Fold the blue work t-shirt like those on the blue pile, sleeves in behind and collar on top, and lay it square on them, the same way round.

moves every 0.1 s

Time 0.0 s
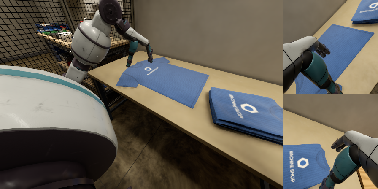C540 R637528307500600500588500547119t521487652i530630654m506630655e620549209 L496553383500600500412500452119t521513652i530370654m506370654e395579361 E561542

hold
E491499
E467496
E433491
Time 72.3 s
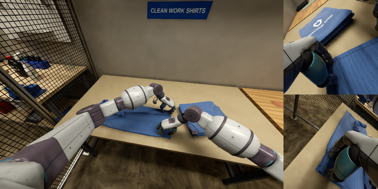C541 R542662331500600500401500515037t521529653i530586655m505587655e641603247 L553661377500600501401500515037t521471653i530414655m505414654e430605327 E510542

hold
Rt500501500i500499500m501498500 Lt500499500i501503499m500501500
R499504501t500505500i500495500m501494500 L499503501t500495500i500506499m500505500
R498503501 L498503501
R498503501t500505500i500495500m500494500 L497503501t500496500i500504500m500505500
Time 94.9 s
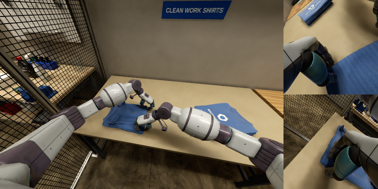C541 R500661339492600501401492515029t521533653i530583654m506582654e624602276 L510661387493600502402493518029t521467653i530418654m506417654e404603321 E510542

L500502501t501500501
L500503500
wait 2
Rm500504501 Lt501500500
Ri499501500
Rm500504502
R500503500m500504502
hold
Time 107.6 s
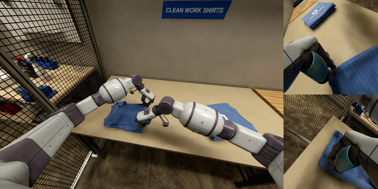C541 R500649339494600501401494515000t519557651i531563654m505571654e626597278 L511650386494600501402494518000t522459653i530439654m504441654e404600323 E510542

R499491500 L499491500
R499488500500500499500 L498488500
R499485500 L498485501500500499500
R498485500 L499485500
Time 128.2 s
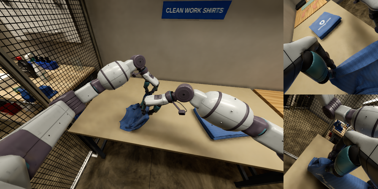C541 R505615342470595506406470517004t521541654i529566655m508565656e637586273 L515616386491600502402491518000t522459653i530439654m504441654e406586332 E510542

R492474501499500494500e494479522 L495477501500500498500e493489503
R491474501498500494500 L494476501499500498500
R492475501499500494500 L494475501499500498500
R494479500499500494500 L494477501
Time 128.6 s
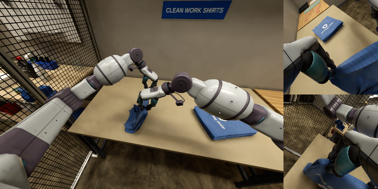C541 R502604342479598504404478518004t521541654i529566654m508565656e634578282 L513606387494600501402494518000t522459653i530439654m504441653e404582333 E510542

R495482501499500495500 L495479501500500499500
R496485501499500496500 L496482501500500499500
R497488501499500497500 L497486501500500499500
R498492500500500497500 L498490501
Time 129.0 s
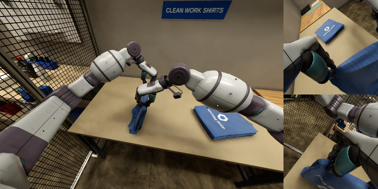C541 R500598342485599503403484518004t521541654i529566654m508565656e631573287 L511598387496600501402496518000t522459653i530439655m504441654e403579333 E510542

R499495500500500498500 L499493500
L500496500
R500499500
hold
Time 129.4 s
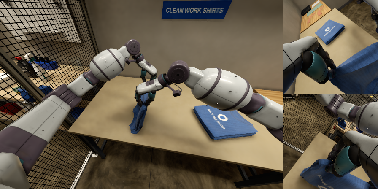C541 R500596343486599503403486518004t521541654i529566654m508565656e631572288 L511596387496600501402496518000t522459653i530439655m504441653e403578334 E510542

hold
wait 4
R500499500 L500498500
R500497500 L500496500500500499500
R501493500500499500500 L500493501
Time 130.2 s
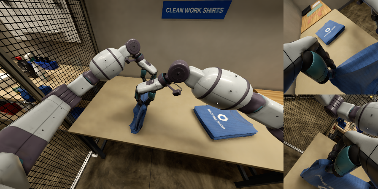C541 R500595343486599503403486518004t521541654i529566654m508565656e631571288 L511595387497600501402497518000t522459653i530439655m504441653e403578334 E510542

R502490500 L500491501500499499500
R503487501500499500500 L501487501
R503484502500499500500 L502485501500499499500
R505480502500498500500 L503481502499499499500
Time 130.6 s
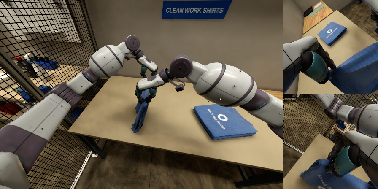C541 R501589343486599503402486516004t521541654i529566654m508565656e631569289 L511589388498600501401498517000t522459653i530439655m504441654e403577335 E510542

R507478502e502486503 L504479503499498498500
R509476503499498500500e503484502 L506475503500498498500
R511474504499498500500 L507475503500498498500
R513475504500498499500 L508474504500498498500
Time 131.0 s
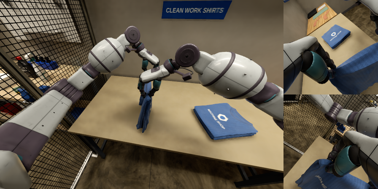C541 R506579345486599502402486514004t521541654i529566654m508565656e632564290 L514579389501600500401501514000t522458653i530439655m504441653e406573337 E510542

R514477504500497499500 L509477505500498498500
R514479505 L511479505500498498500e508488506
R515480505499498500500 L511481506500497497500
R516484505500497500500 L511484506500497497500
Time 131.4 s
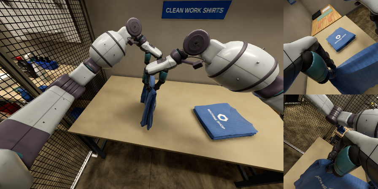C541 R512571346486599501402486510004t521541654i529566654m508564656e633560289 L519571391505600500401505510000t522458653i530439655m504441654e410568339 E510542

R517486505500497500500 L512486505500498498500
R518488506500497499500 L514487506500498498500
R520488506500497499500 L516488507500497498500
R522489507500497499500 L517490507500496498500
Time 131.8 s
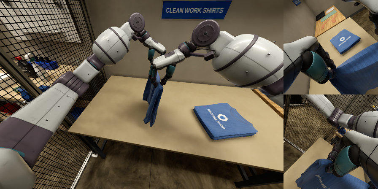C541 R520565349486599501401486506004t522541654i529566654m508564656e635558288 L525566394507600499400507506000t522458653i530439655m504441654e415566341 E510542

R524489507499497499500e506492495 L519489507501496497500
R526490508499497499500e506491495 L521489507501497497500
R528490508500497499500 L523490508500497498500
R530491508500497499500 L525491509500497498500
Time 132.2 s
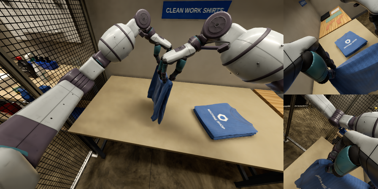C541 R531561352487599500401487501004t522541654i529566654m508564656e638555285 L534561397511599499401511501000t522458653i530439655m504441654e422563343 E510542

R532491509500497499500 L527492509501496498500
R533492510500496498500 L528493509501497498500
R534493509500496498500 L529493510501497498500
R536494510500497499500e507493493 L530494511501496497500
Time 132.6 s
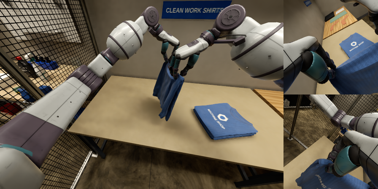C541 R545558356488599500401488496004t522541654i529566654m508564656e640554283 L546558401513599500401513497000t521458653i530439655m504441654e432560345 E510542

R537495510500497499500 L532495510500496497500
R536496510500497499500 L531495509501497498500e524490503
R533497509500497499500 L529496509501498498500e522489502
R528498508 L524498508501498498500e519493501
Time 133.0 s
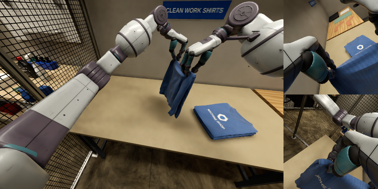C541 R560557360488599500401488492004t522541654i529566654m508564656e642552280 L559557405516599501402516493000t521458653i530439655m504441654e442556346 E510542

R523499506499498498500 L520500506501498499500
R519499505 L516499506501498499500
R515499504500499499500 L513498504501498499500
R511500503 L508500503
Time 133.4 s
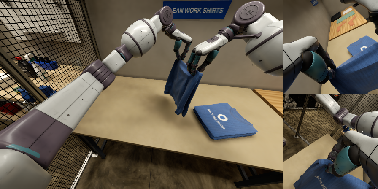C541 R568557362489599499401489491004t522541654i529566654m508564656e643552279 L566557407517599502402517491000t521458653i530439655m504441654e449555346 E510542

R506499502 L506499501
L503500501500500499500
hold
hold
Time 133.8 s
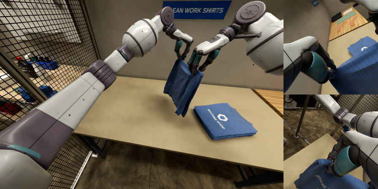C541 R569556362490599499401489491004t522541654i529566654m508564656e643552279 L567557407518598502402518491000t521458653i530439655m504441654e450555346 E510542

hold
hold
hold
hold
